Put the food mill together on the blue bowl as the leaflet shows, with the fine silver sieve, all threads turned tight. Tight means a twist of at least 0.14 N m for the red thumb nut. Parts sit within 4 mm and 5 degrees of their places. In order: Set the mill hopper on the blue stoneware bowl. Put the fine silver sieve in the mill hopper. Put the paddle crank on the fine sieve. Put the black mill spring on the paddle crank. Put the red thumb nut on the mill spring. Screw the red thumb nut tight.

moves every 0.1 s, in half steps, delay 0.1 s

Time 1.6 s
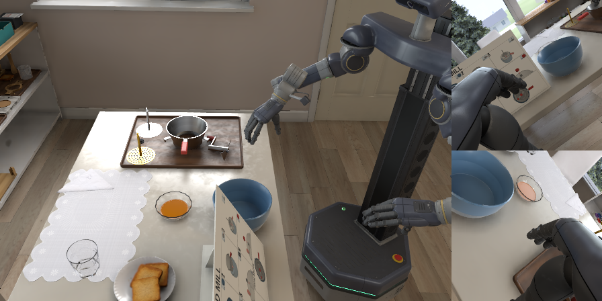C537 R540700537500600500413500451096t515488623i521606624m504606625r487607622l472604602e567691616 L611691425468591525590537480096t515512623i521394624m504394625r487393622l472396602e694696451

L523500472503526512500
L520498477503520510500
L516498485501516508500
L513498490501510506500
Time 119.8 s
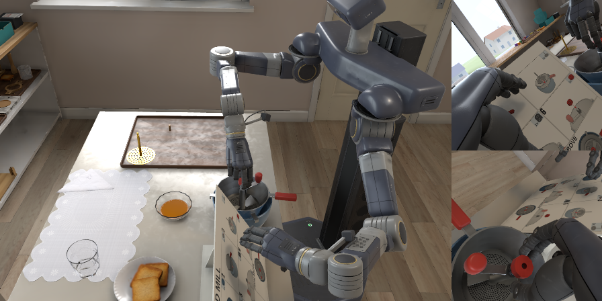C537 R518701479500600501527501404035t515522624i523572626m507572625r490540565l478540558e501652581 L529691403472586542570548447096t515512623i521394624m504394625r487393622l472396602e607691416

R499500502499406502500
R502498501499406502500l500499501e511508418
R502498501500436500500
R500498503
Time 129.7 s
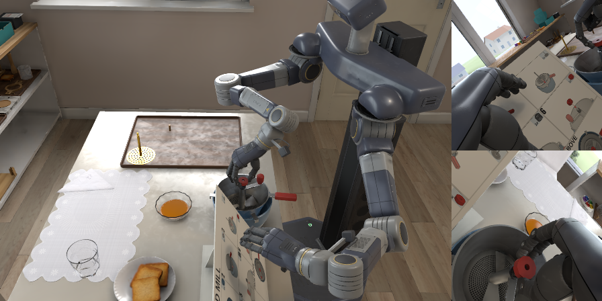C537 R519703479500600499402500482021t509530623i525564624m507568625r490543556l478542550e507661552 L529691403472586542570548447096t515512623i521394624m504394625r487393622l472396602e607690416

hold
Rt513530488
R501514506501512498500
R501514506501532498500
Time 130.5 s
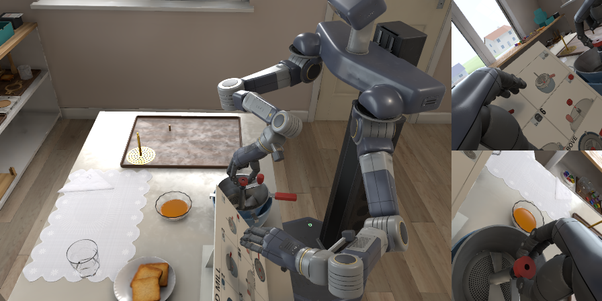C537 R518703479500600499400500508021t510530623i526564624m507568624r490543556l478542550e510663546 L529691403472586542570548447096t515512623i521394624m504394625r487393622l472396602e607691416

R502512507502506497500
hold
Rt515531487m498482493
R504514505501506498500
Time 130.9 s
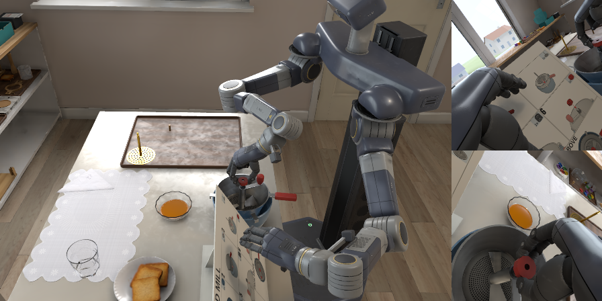C537 R518703479500600499401500513021t510530623i526564624m507568624r490543556l478542550e511663545 L529691403472586542570548447096t515512623i521394624m504394625r487393622l472396602e607691416

R504514505501516498500
R502514507501518498500
Rt516531487
Ri496484495m500485494
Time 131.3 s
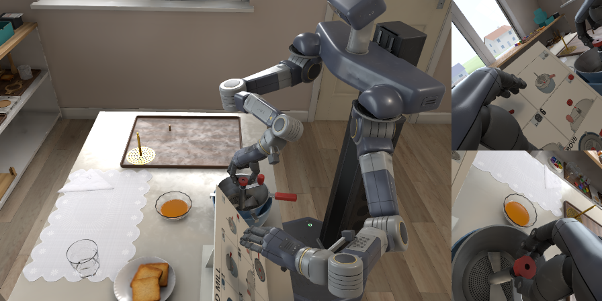C537 R518703479500600499402500520021t513529623i526564624m505567624r490543556l478542550e512661544 L529691403472586542570548447096t515512623i521394624m504394625r487393622l472396602e607691416

R504512505501504498500
hold
hold
Re500484497
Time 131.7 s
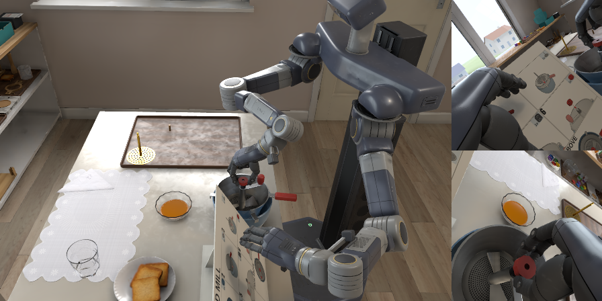C537 R518703479499600499402500521021t514529624i526564624m505567624r490543556l478542550e512660543 L529691403472586542570548447096t515512623i521394624m504394625r487393622l472396602e607691416

R504510505
R504508508e498486503
R504506508t508532487m500486495e498488503
Re500484497
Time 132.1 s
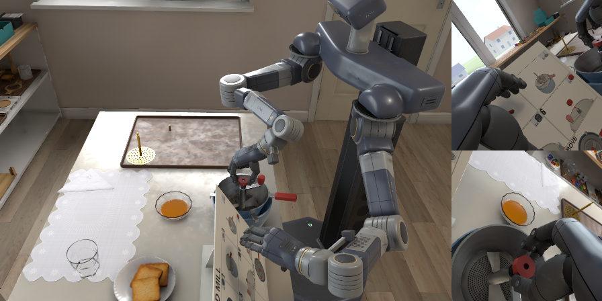C537 R519703480499600499402500522021t518529624i526565625m505566624r490543556l478542550e511656544 L529691403472586542570548447096t515512623i521394624m504394625r487393622l472396602e607690416

R504504505t505531487
R504502508e499488502
R504502508e499486502
Rt504531487e499492502
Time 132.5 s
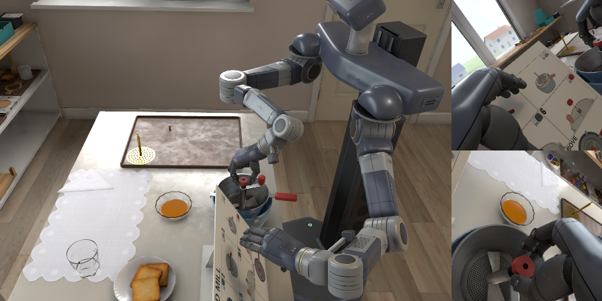C537 R519703480500600500402500522021t519529624i526565625m505565624r490543556l478542550e511653544 L529691403472586542570548447096t515512623i521394624m504394625r487393622l472396602e607690416

hold
R502502504t502531487
hold
hold
R502502501t501531487e501490496
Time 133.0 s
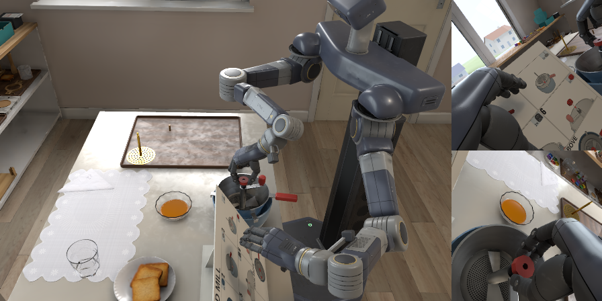C537 R519703480500600500402500522021t519529624i526565625m505565624r490543556l478542550e510652544 L529691403472586542570548447096t515512623i521394624m504394625r487393622l472396602e607690416

R501502498e502488494
Re502494497
hold
hold
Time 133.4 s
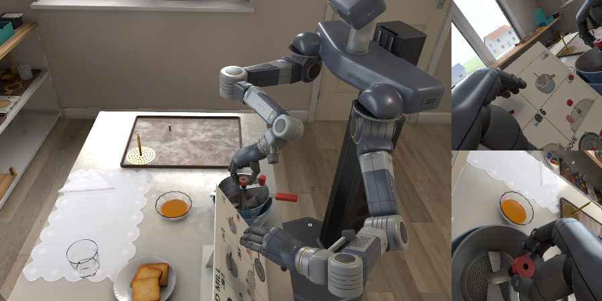C537 R519703480500600500403500522021t518529624i525565625m505565624r490543556l478542550e511650543 L529691403472586541570548447096t515512623i521394624m504394625r487393622l472396602e607690416

Rt501531487
hold
R500502497
R499502494t500531487e502488497
hold
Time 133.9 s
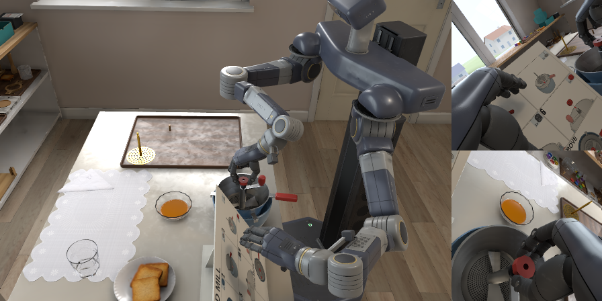C537 R519703480500600500403500523021t517529624i525565625m505565624r490543556l478542550e511650543 L529691403472586542570548447096t515512623i521394624m504394625r487393622l472396602e607690416

hold
hold
Rt500530488i496484495
R500498503500500500500
hold
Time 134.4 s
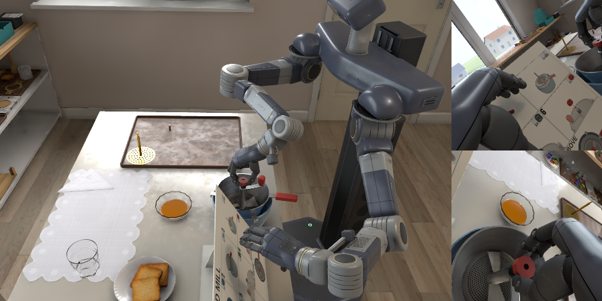C537 R518703479500600500403500523021t516529624i525565625m505566624r490543556l478542550e511648543 L529691403472586542570548447096t515512623i521394624m504394625r487393622l472396602e607691416

R502500501
hold
Rt500526491i498486496m501488495
Rt500511497i499494499m501495498
R503502500t500499500i500501500m500501500e502490497
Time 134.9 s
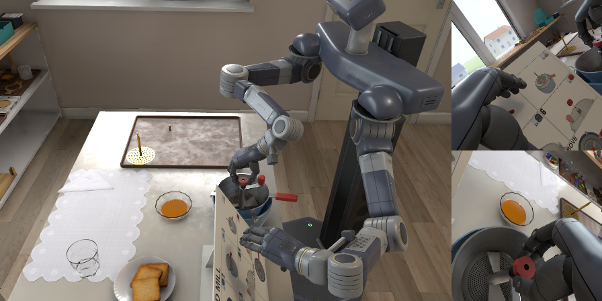C537 R518703479500600500403500523022t515529624i524565625m504566624r490543556l478542550e511648543 L529691403472586542570548447096t515512623i521394624m504394625r487393622l472396602e607691416

R503502500498498499500t500498500i500502500m500502500e502488497
Rt500497500i500503500m500503500
Rt500497500i499504500m500503500
Rt500489500i500511500m500511500r500498504l500499503
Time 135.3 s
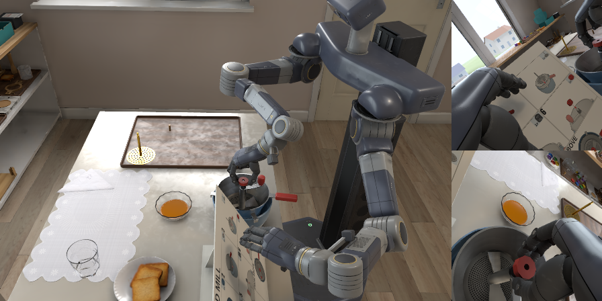C537 R519703479500600500403500522027t515526624i525568625m504569625r490543556l478542550e511646543 L529691403472586542570548447096t515512623i521394624m504394625r487393622l472396602e607691416

Rt500489500i499511500m501514500
R500498503500500500500m501509500r500498507l501498506
Rm501502500l500499503
Rr500500504
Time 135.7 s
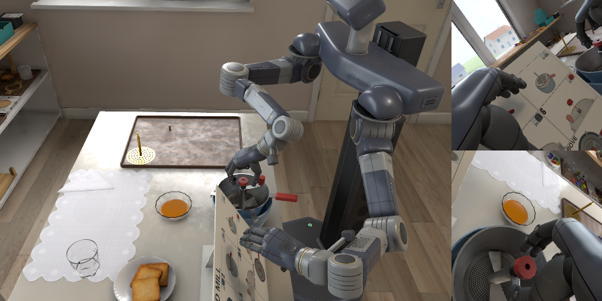C537 R519703479500600500402500522049t515516624i524579625m505581625r490541560l478540554e511646543 L529691403472586542570548447096t515512623i521394624m504394625r487393622l472396602e607691416

Rr500500502l500500502
R502496501m501499500r500500502e504488495
R503482502r500500502e505468496
R503464502l500500502e507448500
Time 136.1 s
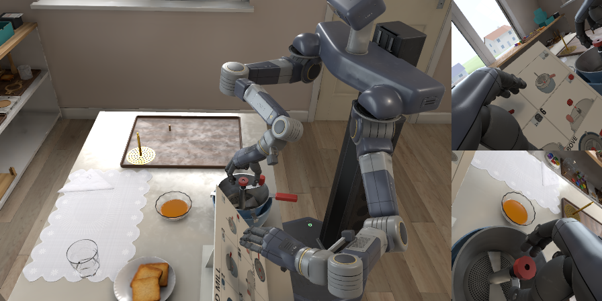C537 R518703479500600500402500522050t515514624i523580625m506580625r490541564l478540557e511645543 L529691403472586542570548447096t515512623i521394624m504394625r487393622l472396602e607691416

R502442504e510436503
R500428503e512434507
R500428503l501500501e511446508
R500438503
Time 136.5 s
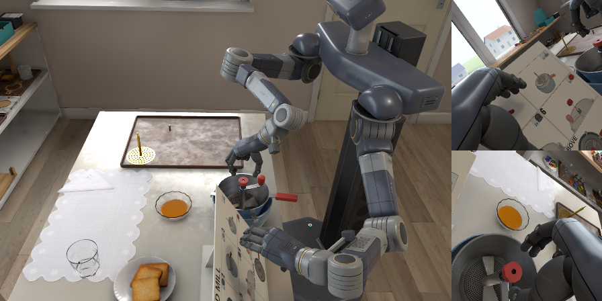C537 R519691479500600500402500522050t515514624i523580625m506579625r490541566l478539559e513632544 L529691403472586542570548447096t515512623i521394624m504394625r487393622l472396602e607691416

R500454503
R500468503
R503482502
hold
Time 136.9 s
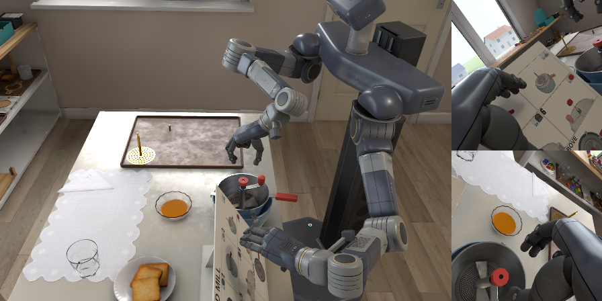C537 R518681479500600500402500522050t515514624i523580625m506579625r490541566l479539560e515626545 L529691403472586542570548447096t515512623i521394624m504394625r487393622l472396602e607691416

hold
R500500503
hold
hold
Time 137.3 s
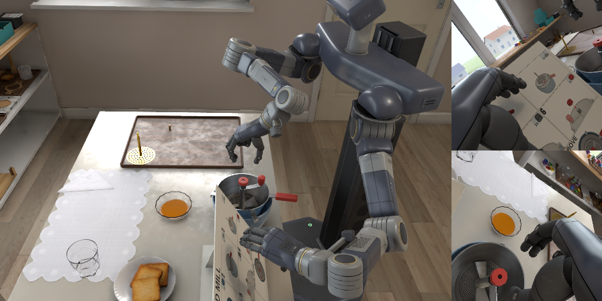C537 R519680479500600500402500522050t515514624i523580625m506579625r490541566l479539560e515626545 L529691403472586542570548447096t515512623i521394624m504394625r487393622l472396602e607691416

hold
hold
hold
hold
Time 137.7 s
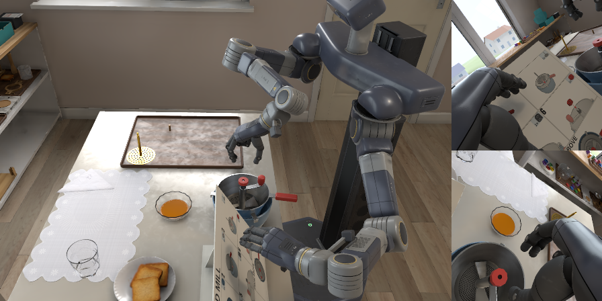C537 R518680479500600500402500522050t515514624i523580625m506579625r490541566l479539560e515626545 L529691403472586542570548447096t515512623i521394624m504394625r487393622l472396602e607691416

done
